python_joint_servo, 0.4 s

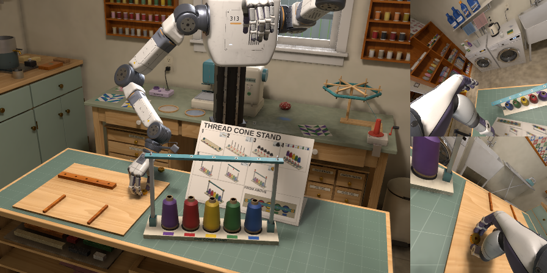R joints -14 44 -22 98 -6 -62 91, 375 -422 27, 0 0 -100, 65 -76 0, 27, tips 15 26 124, 23 66 126, 6 69 126, -10 40 66, -21 39 60. L joints 111 2 -77 78 72 -98 73, 558 -96 635, 0 0 -100, -100 0 0, 96, tips 15 12 123, 21 -106 124, 4 -106 125, -13 -107 122, -28 -104 102. Torso joints 925. Base. Camera 1734 -419 840, -90 15 -40, 16 99 2
right.servo_j([-0.253, 0.776, -0.391, 1.713, -0.098, -1.076, 1.589])
right.gripper.move(0.027)
right.move_thumb(0.015, 0.026, 0.124)
right.move_index(0.023, 0.066, 0.126)
right.move_middle(0.006, 0.069, 0.126)
right.move_ring(-0.010, 0.040, 0.066)
right.move_little(-0.021, 0.039, 0.060)
left.servo_j([1.936, 0.033, -1.347, 1.355, 1.249, -1.712, 1.269])
left.gripper.move(0.096)
left.move_thumb(0.015, 0.012, 0.123)
left.move_index(0.021, -0.106, 0.124)
left.move_middle(0.004, -0.106, 0.125)
left.move_ring(-0.013, -0.107, 0.122)
left.move_little(-0.028, -0.104, 0.102)
torso.move(0.925)
base.move(0.000, 0.000, 0.000)

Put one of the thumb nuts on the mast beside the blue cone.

right.servo_j([-0.248, 0.768, -0.394, 1.695, -0.103, -1.064, 1.590])
right.gripper.move(0.020)
right.move_thumb(0.016, 0.027, 0.125)
right.move_index(0.024, 0.064, 0.125)
right.move_middle(0.006, 0.059, 0.125)
left.servo_j([1.936, 0.030, -1.348, 1.350, 1.249, -1.711, 1.267])
